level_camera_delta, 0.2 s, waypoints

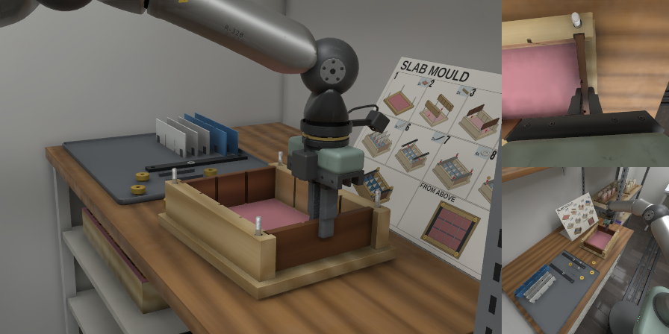R 104 331 817, 0 100 0, 54 0 -84, 11. Base. Camera 400, 0 29 96, 100 -2 0

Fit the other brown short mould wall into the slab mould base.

R500500500500500500513
